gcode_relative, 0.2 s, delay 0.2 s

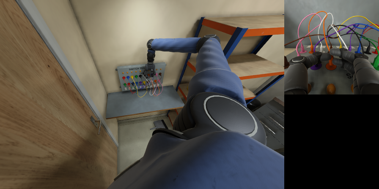R 703 -750 255, 5 -1 -100, 59 81 2, 0, tips 0 -14 159, 15 4 160, -15 13 161. Base. Head -44 46. Camera 112 -66 915, 49 -48 -73, -70 -72 0

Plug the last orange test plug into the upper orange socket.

G91 G1 X3.5 Y-1.6 Z0.1
